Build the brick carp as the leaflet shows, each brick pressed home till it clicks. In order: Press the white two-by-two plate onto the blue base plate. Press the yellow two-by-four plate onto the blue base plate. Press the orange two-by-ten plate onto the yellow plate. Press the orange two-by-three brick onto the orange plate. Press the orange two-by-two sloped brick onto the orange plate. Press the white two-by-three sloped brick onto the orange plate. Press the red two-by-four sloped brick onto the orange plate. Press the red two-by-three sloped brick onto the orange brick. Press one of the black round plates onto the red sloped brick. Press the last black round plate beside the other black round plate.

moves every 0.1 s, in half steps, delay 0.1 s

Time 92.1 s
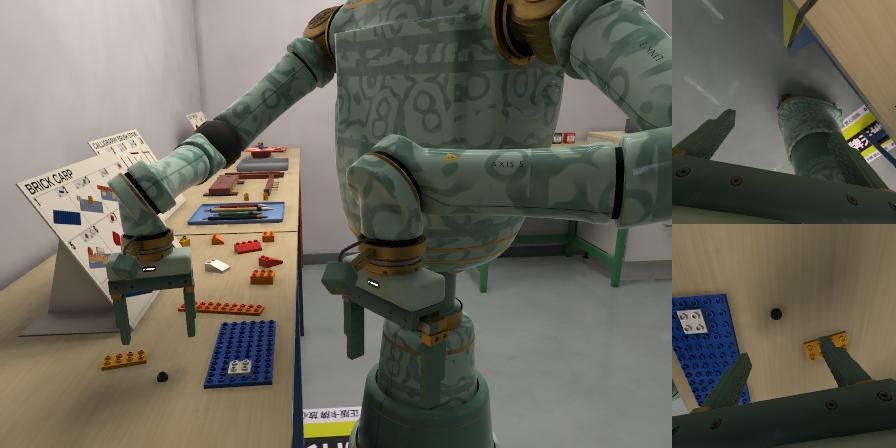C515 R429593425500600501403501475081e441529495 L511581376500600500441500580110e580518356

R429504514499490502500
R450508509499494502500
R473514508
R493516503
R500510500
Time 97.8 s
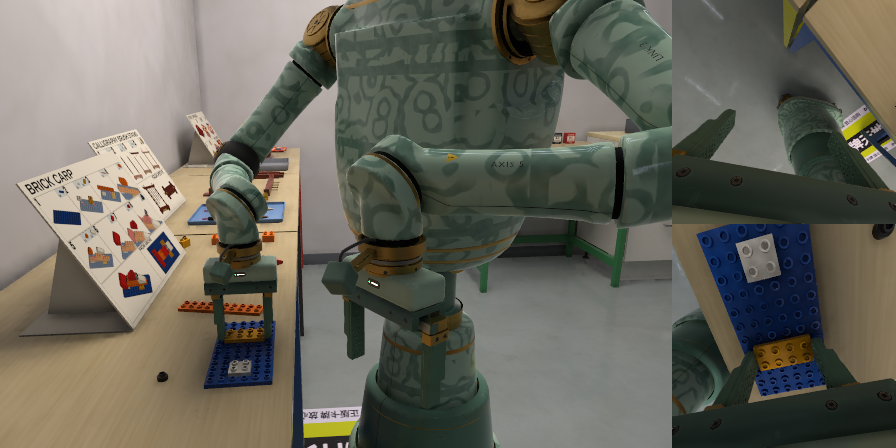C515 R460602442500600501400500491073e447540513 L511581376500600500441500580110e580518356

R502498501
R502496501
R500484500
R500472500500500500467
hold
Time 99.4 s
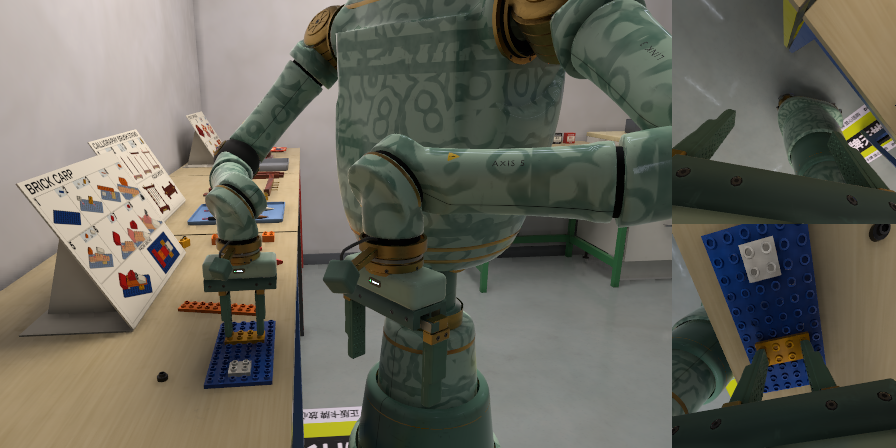C515 R460600442500600500400500491040e446539513 L512581377500600499441501580110e580518356

R499486504500498500509
R495466518500480500500
R489454534500460500500
R484470547500444500500e479482544
R479490556502434501500e487486554
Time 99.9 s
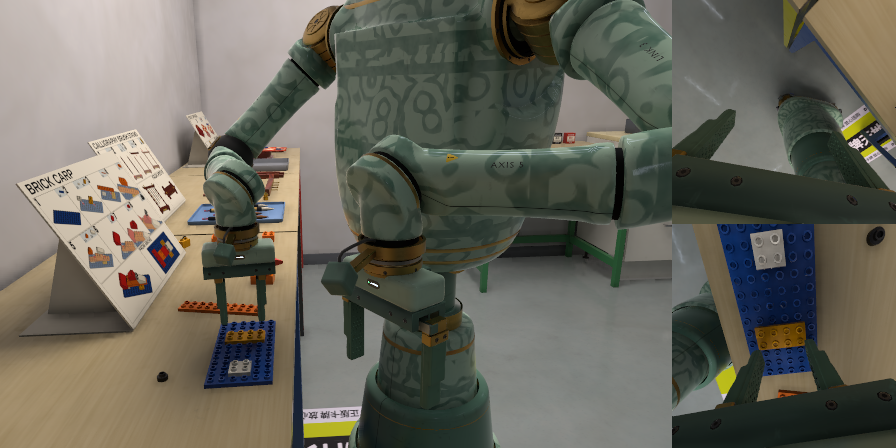C515 R459594446500600500403500476049e442536516 L511581376500600500441500580110e580518356

R478498560502430501500
R476498559500430500500
R478500560500430500500
R480500557500432500500
R481500555501436498500
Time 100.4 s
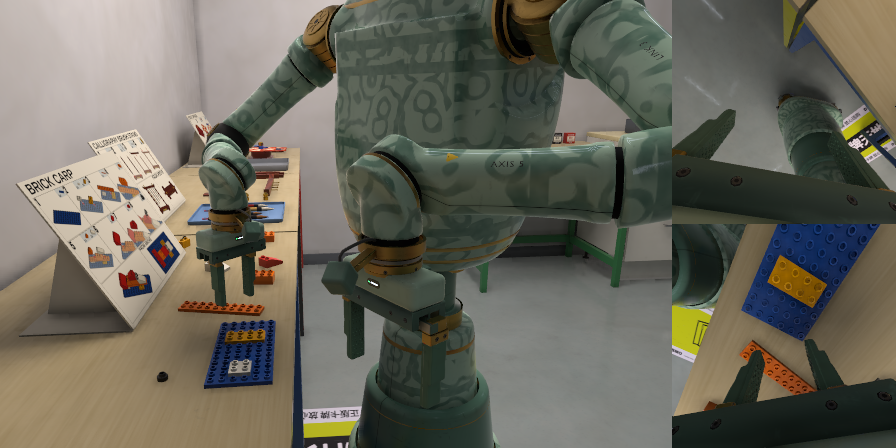C515 R452593463499600500442500418049e438530536 L511581377500600500441500580110e580518356

R482500548503444499500
R485506536502454501500
R491512528500466500500
R496514517500482500500
R498516506500494500500
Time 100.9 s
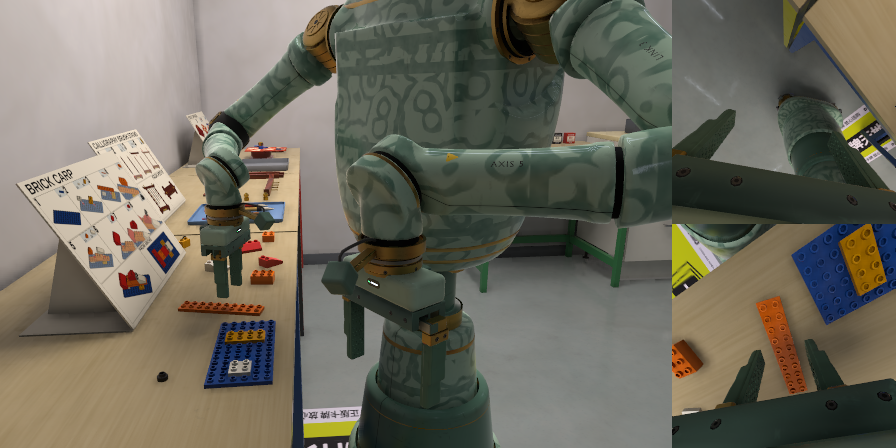C515 R448595473500600500482500402049e438527544 L511581376500600500441500580110e580518356

hold
hold
R500500500
hold
R499502502
R497510501
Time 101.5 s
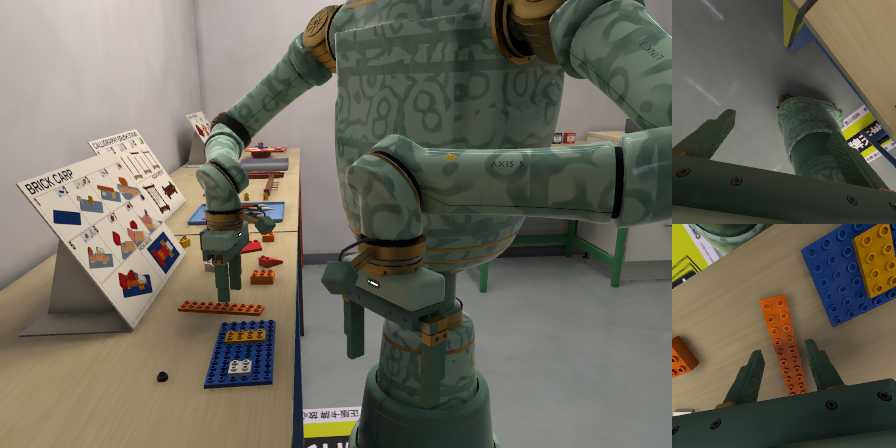C515 R448597473500600500483500401049e439527544 L511581376500600500441501580110e580518356

R497522501500498500500
R497528501
R497528501
R498520499
R500512500
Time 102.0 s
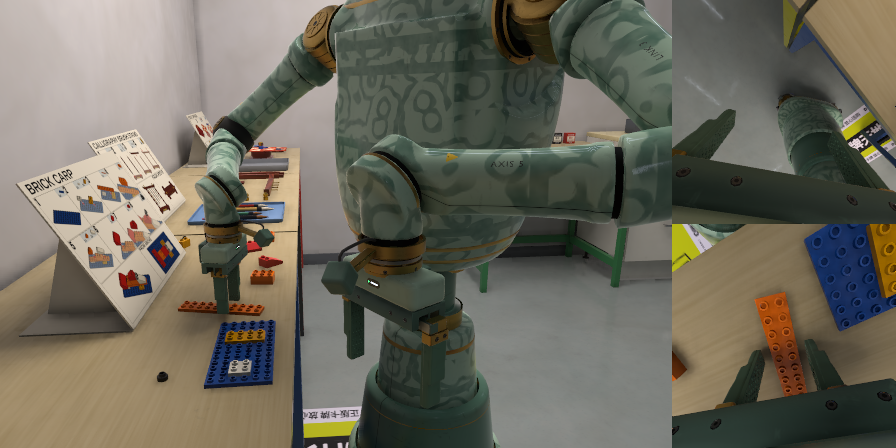C515 R447603473500600500484500401049e440529543 L511581377500600500441501580110e580518356

R500506500
hold
hold
R502500501500500500460
R501500503500500500460
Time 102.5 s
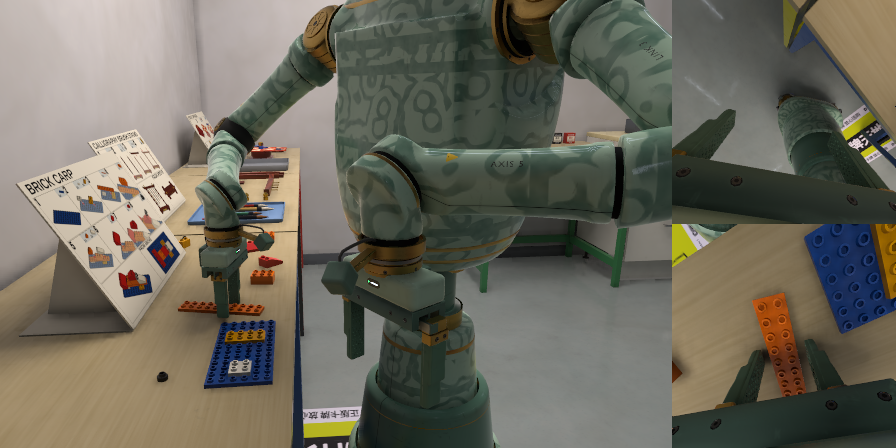C515 R447604473500600500484500401047e440530543 L511581376500600500441501580110e580518356

R499500502500500500468
hold
hold
hold
R503480499
R502460497500502500500
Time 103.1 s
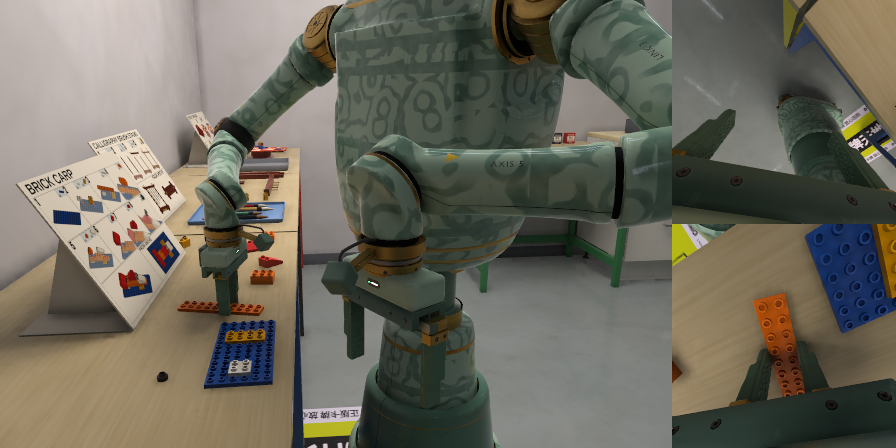C515 R447603473500600500484500401031e440529543 L511581376500600500441501580110e580518356

R508450478500518500500
R515450457500538500500
R520468436500556500500
R525488422500568500500
R528498417500572500500
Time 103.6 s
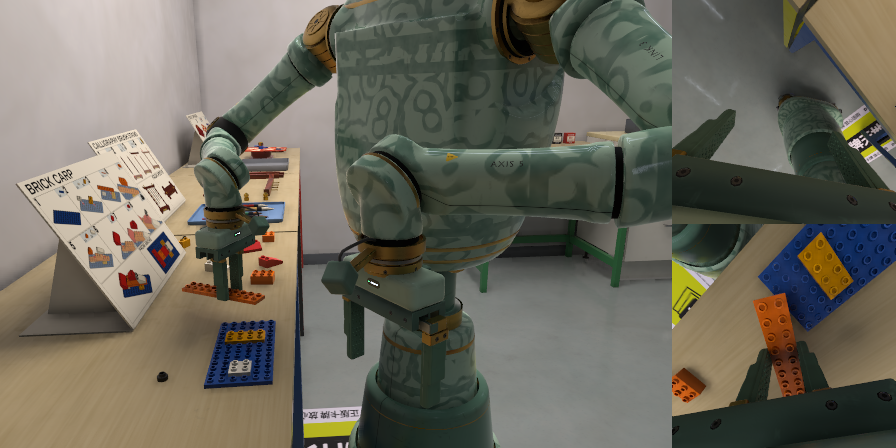C515 R450593463500600500453500412031e438529536 L511581377500600500441501580110e580518356

R527500419500570500500e518530418
R527500419500572500500
R527498419499572502500
R525498422499566502500
R522500433497558501500
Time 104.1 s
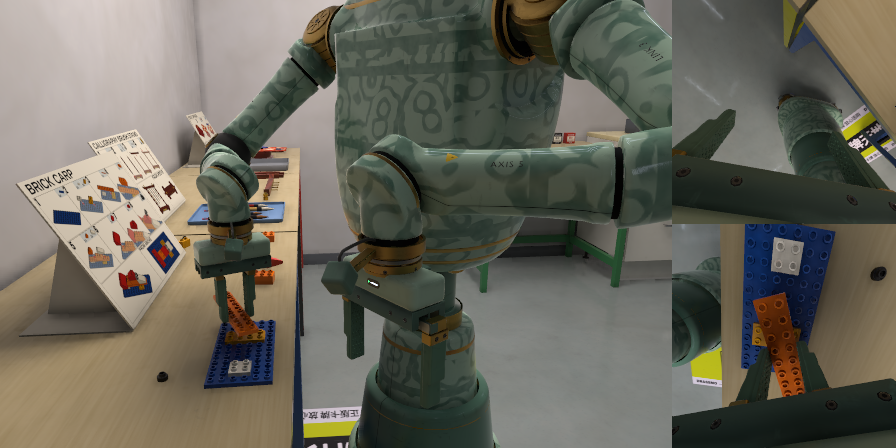C515 R458593440500600501408500460031e442536513 L511581376500600500441501580110e580518356

R518508449497546501500
R512516465498532499500
R505518482500518500500
R503518495
hold
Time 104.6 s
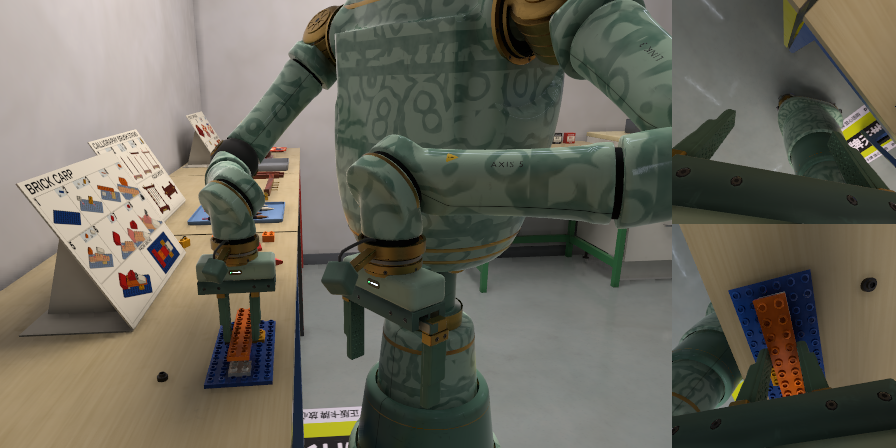C515 R461597430500600501400500492031e448538501 L511581376500600500441501580110e580518356

R501502503
R499500502
R500500500
hold
R500502500
R499506502500498500500
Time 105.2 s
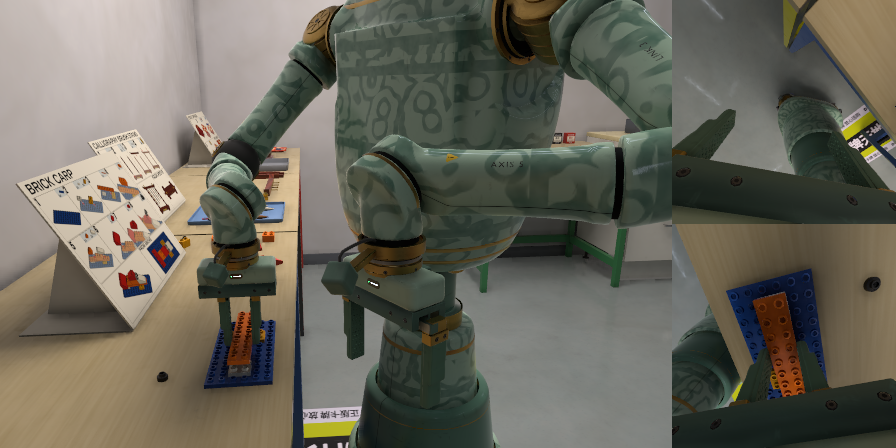C515 R461598430500600501400500491031e448538501 L511581376500600500441500580110e580518356

R499510502
R500510500
R500508500
R500508500
R500512500
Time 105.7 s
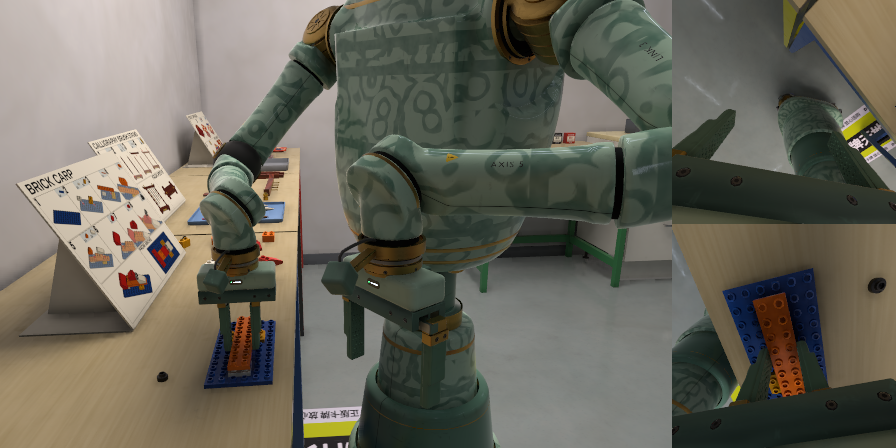C515 R461600430500600501400500490031e449539501 L511581376500600500441501580110e580518356

R500518500
R499522502
R501528503
hold
hold
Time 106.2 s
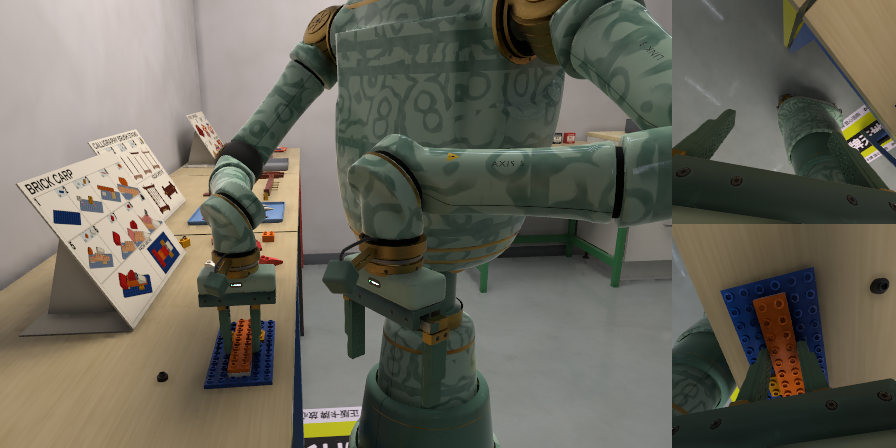C515 R461601430500600501400500490031e450539501 L512581377500600499441501580110e580518356

hold
R501512503
R501504503500500500511
R501502503
R500494500
R502478501
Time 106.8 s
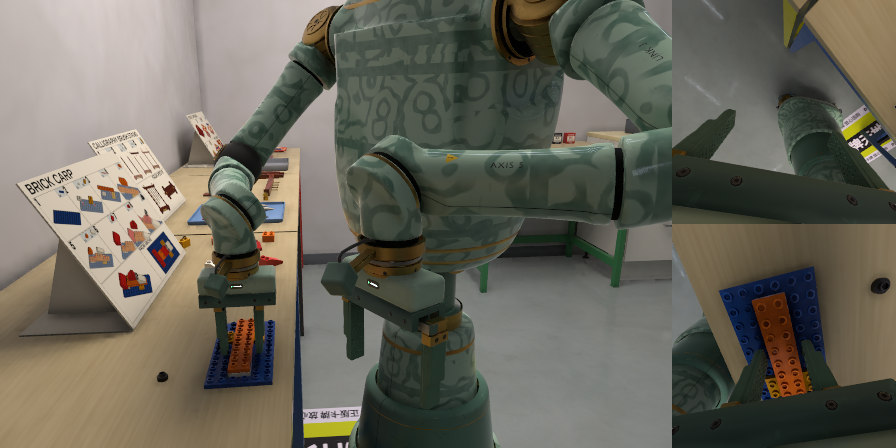C515 R461601430500600501400500490042e449539501 L511581376500600500441500580110e580518356

R500462507500496500507
R500462539500480500500
R498470577500460500500
R499484604501446498500
R499494618503440499500e481490608
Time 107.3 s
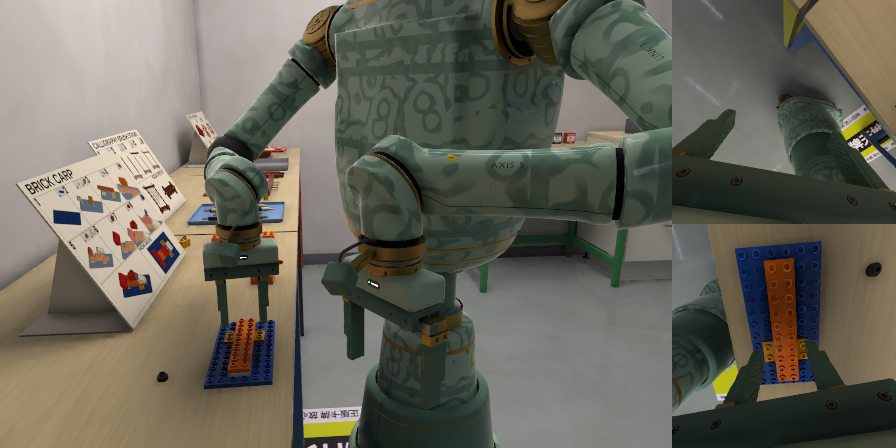C515 R460593444500600500407500465049e443536515 L511581376500600500441500580110e580518356

R498500620503438499500
R498502623503436499500
R499502621501438498500
R498500623501438498500
R496500621503438499500
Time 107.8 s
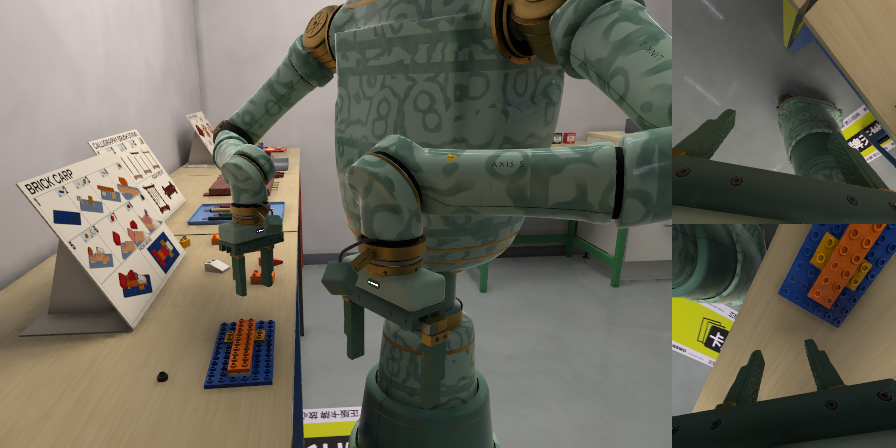C515 R459593477500600500442500419049e441528547 L511581377500600500441500580110e580518356

R498500620502438501500
R499500611500442500500
R500502599501448498500
R498504581503458499500
R498508559502468501500
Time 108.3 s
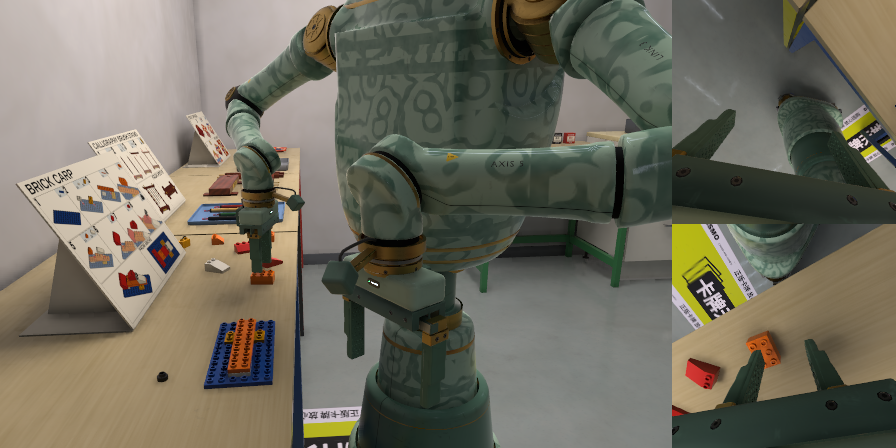C515 R459593505499600500489500401049e444510570 L511581377500600500441500580110e580518356

R500514532500482500500
R500518510
R499512502
hold
hold
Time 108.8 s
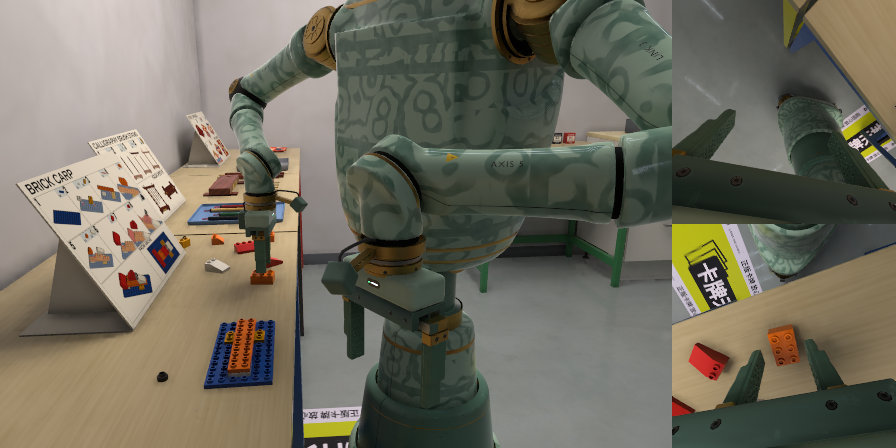C515 R458596509499600500497500400049e445508573 L511581376500600500441501580110e580518356

R500510500
R496520499
R496526499
R500526500
R502522501
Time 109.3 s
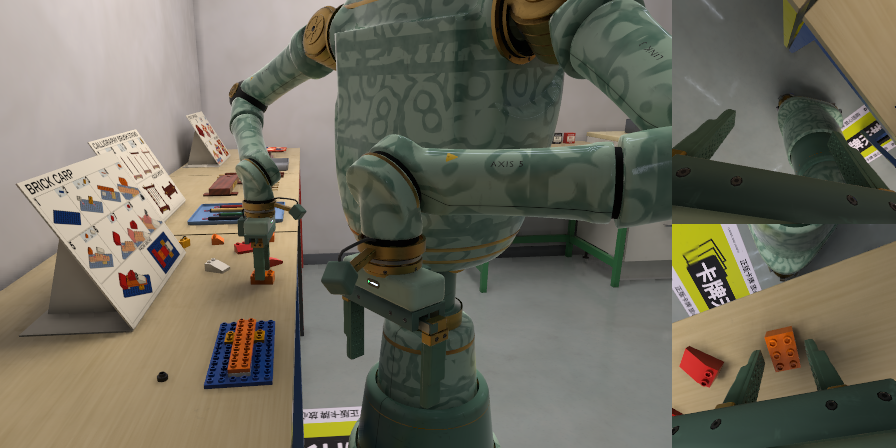C515 R458602509499600500497500400049e445511571 L511581376500600500441501580110e580518356

R500514500
R500506500
hold
hold
R500500500500500500460
R500500500500500500460
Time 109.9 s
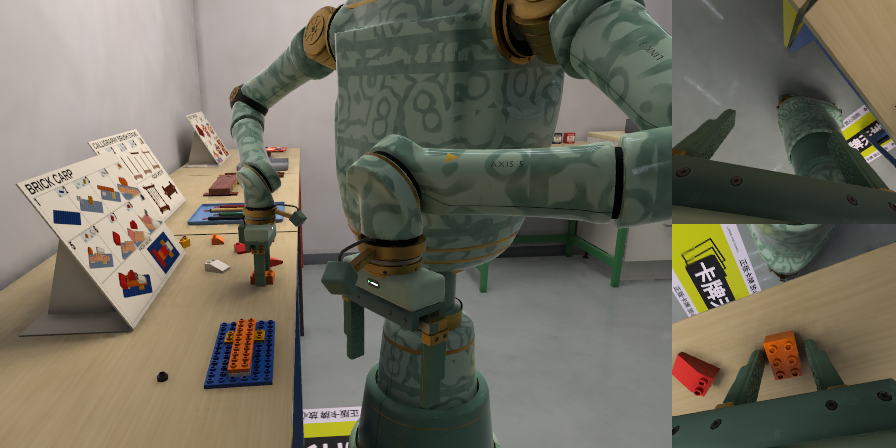C515 R458604509499600500497500400049e445512571 L511581377500600500441501580110e580518356

R500498500500500500460
R500498500500500500490
R500500500500500500490
R500500500500500500490
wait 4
R502480501
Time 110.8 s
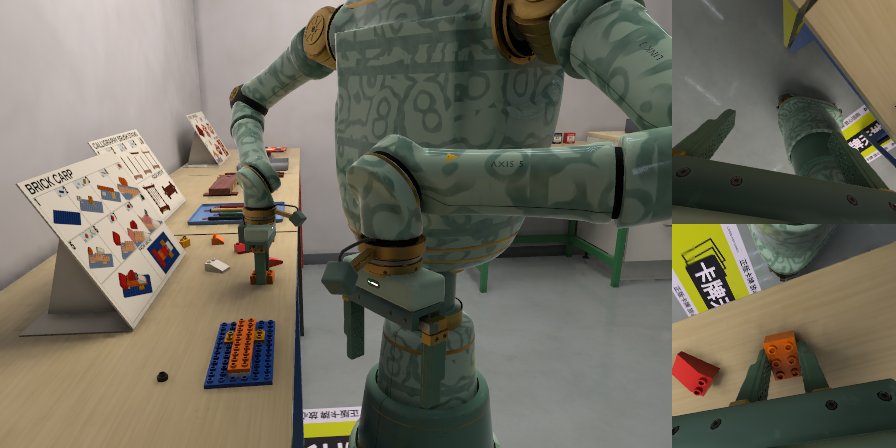C515 R458604509499600500497500400031e445512571 L511581376500600500441501580110e580518356

R502460497500502500500
R503444475500514500500
R501440450500528500500
R501462418500546500500
R503488393500560500500
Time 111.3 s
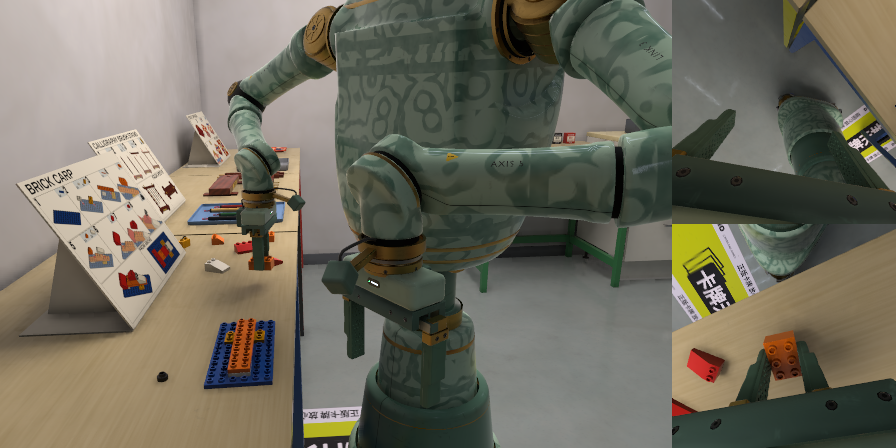C515 R458593504499600500486500401031e443511570 L511581377500600500441501580110e580518356

R504498381500566500500
R504498381500566500500
R504498381500566500500
R505500384499566502500
R505500384497566501500
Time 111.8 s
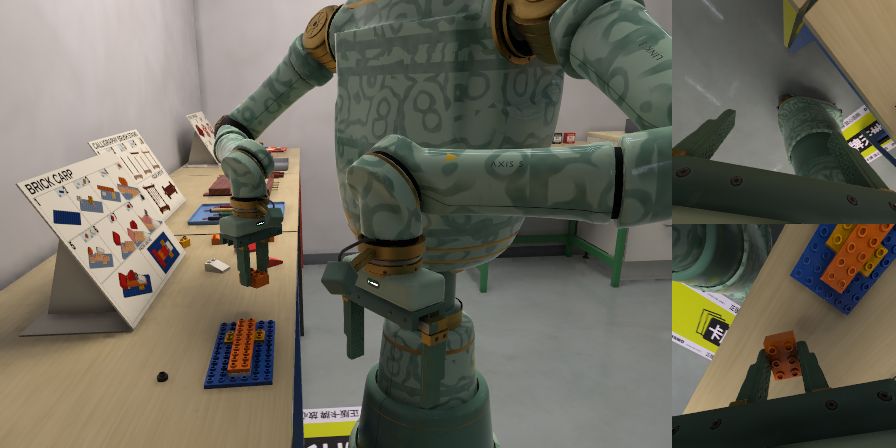C515 R459591473500600501432501426031e440530542 L511581376500600500441501580110e580518356

R505498384497566501500
R503498390497562501500
R503500405499556502500
R502508426499544502500
R504516449497530501500
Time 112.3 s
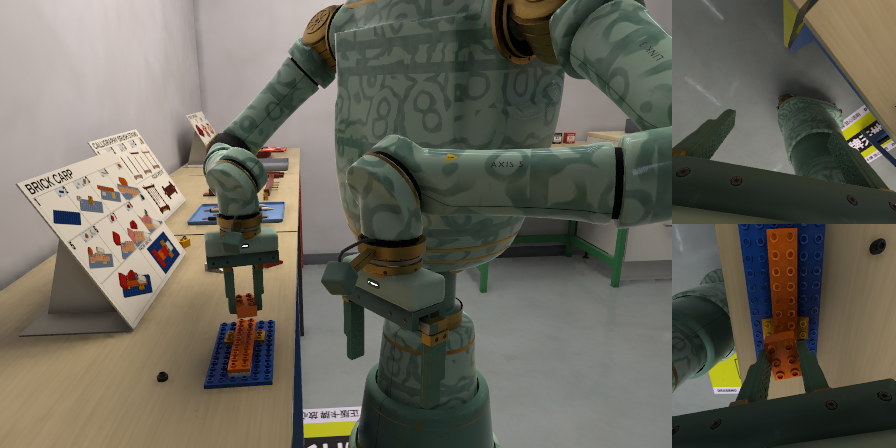C515 R460591441500600502402500481031e444537509 L511581376500600500441501580110e580518356

R500520476497516501500
R499520494
hold
hold
hold
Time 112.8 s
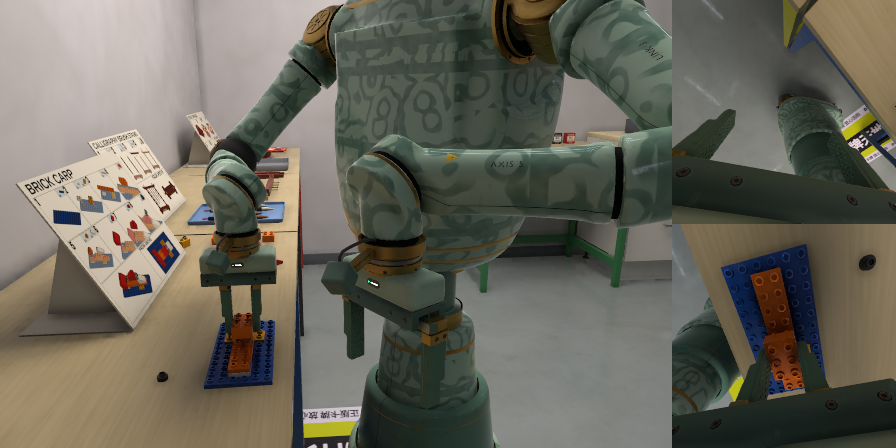C515 R460595436500600501400500491031e446538507 L511581377500600500441501580110e580518356

R499504502
R499508502
R500510500
R500510500
R500508500
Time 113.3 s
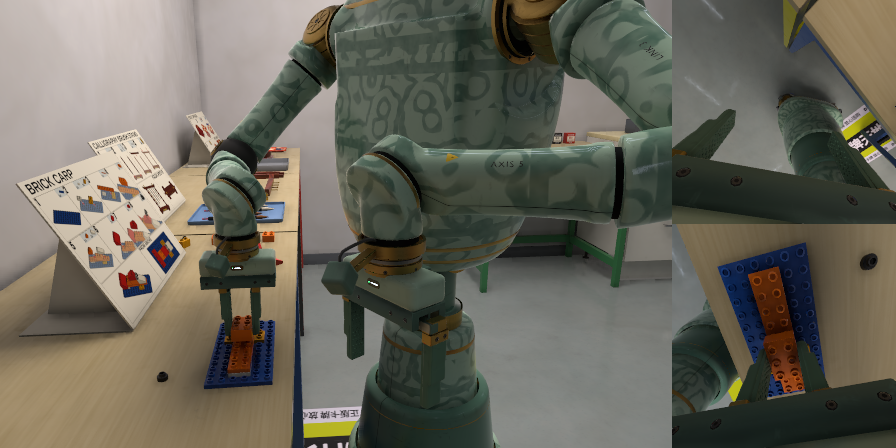C515 R460597436500600501400500491031e447539507 L511581376500600500441501580110e580518356

R500508500
R500510500
R502514501
R502520501
R501524503
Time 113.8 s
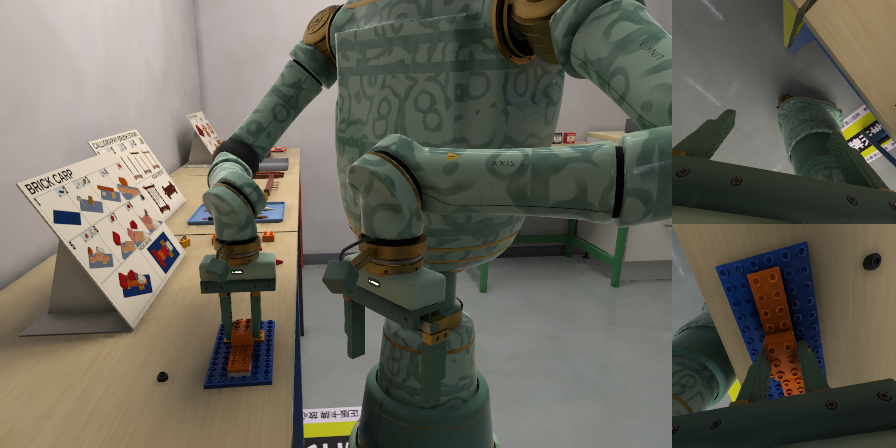C515 R460598436499600500400499491031e447539507 L512581377500600500441501580110e580518356

hold
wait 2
R501510503
R501504503501500498511
R502502501
R502500501500500500500
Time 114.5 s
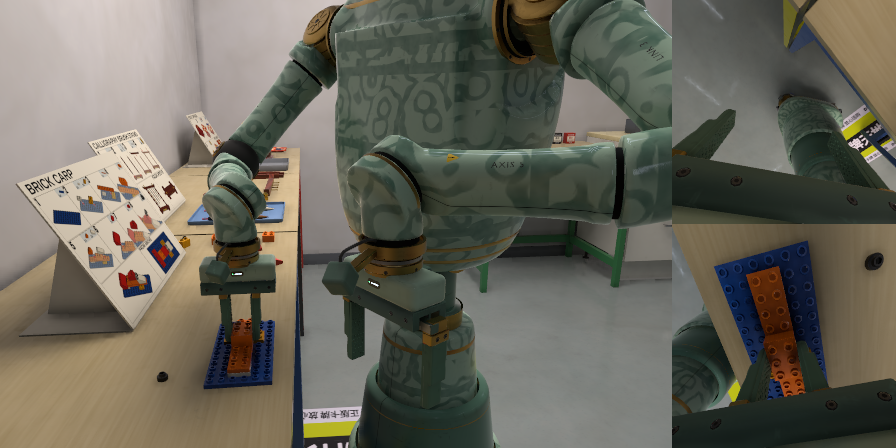C515 R460599436500600501400500491042e447539507 L511581376500600500441500580110e580518356

hold
R500496500
R500482500
R498464506500498500500
R489460536500488500500
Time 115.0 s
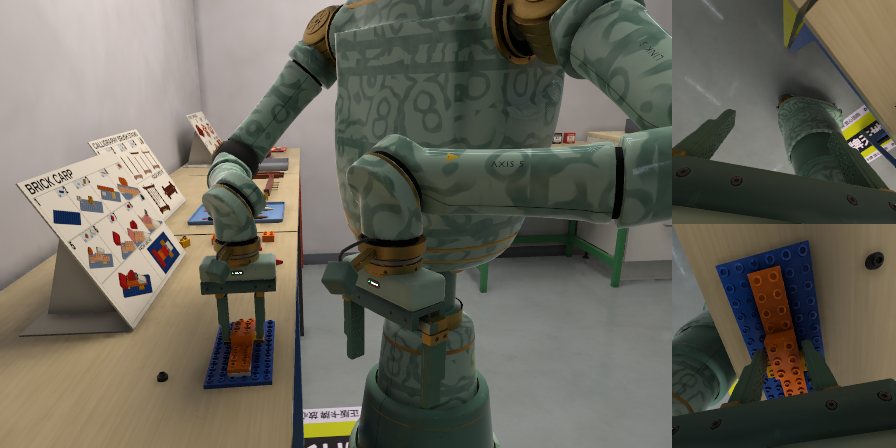C515 R460596436500600500400500490042e446538507 L511581376500600500441500580110e580518356

R480464568500478500507
R474480594500470500500
R471494609501464498500e482484607
R469500612503462499500
R468500614502462501500
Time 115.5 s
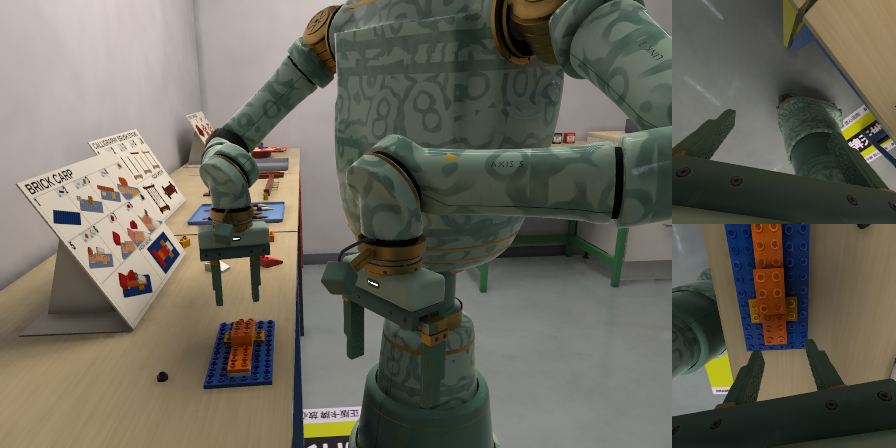C515 R455590455500600500405500469049e440534526 L511581377500600500441500580110e580518356

R468500614500464500500
R469500615501464498500
R469500612503464499500
R469500612502462501500
R469500612500462500500
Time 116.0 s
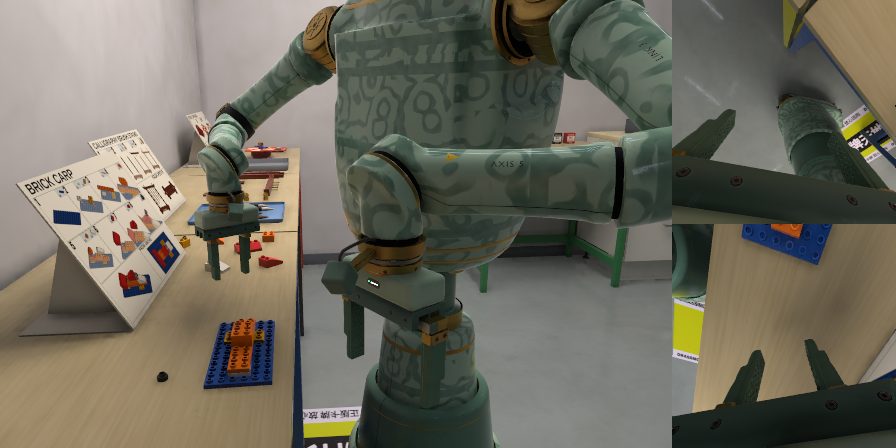C515 R445591488500600500423500436049e441517562 L511581377500600500441500580110e580518356

R468500614500464500500
R469498612500464500500
R469498612500462500500
R468500609502464501500
R468500609503464499500
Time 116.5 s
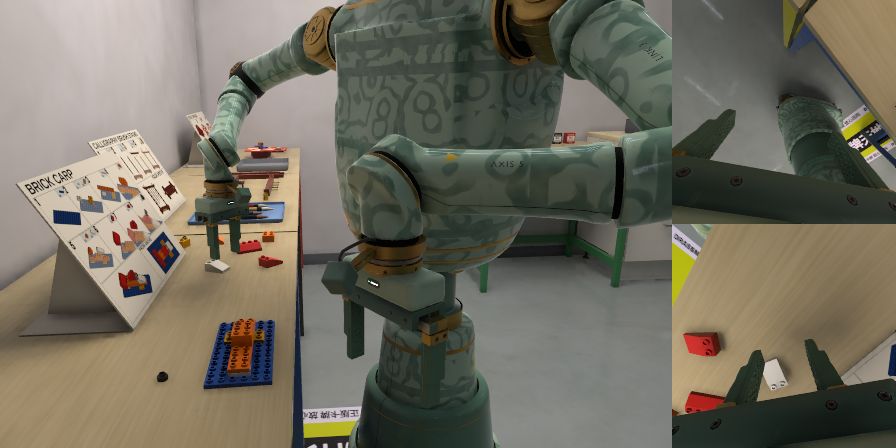C515 R436591519499600500451500413049e446492580 L511581377500600500441500580110e580518356

R468498609501462498500
R470498610500462500500
R468498609500464500500
R469498612500464500500
R469500612500462500500
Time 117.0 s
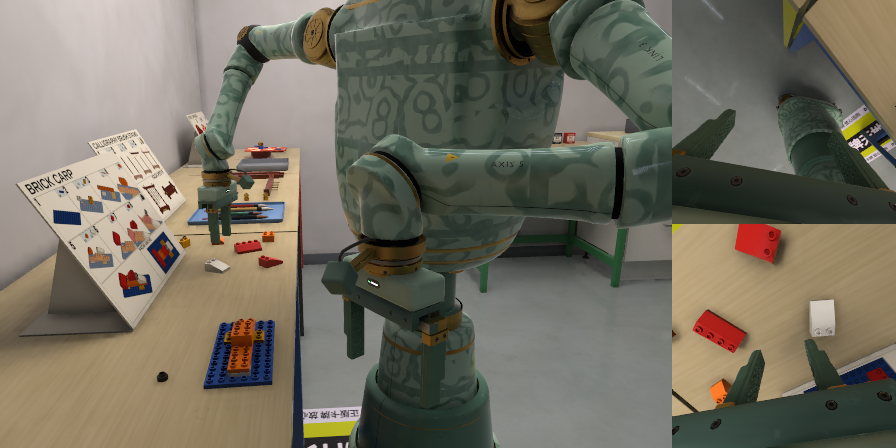C515 R427590550500600500483500401049e450474584 L511581377500600500441500580110e580518356

R468500609500462500500
R470498600502466501500
R473500588501470503500
R482514565500476500500
R490528539500486500500
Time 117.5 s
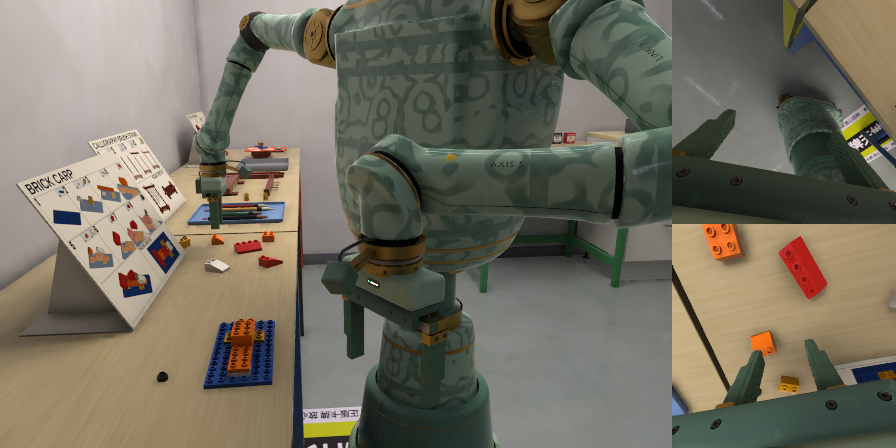C515 R419591577499600500514500401049e452472584 L511581377500600500441500580110e580518356

R496528519500492500500
R498520506
R500510500
hold
hold
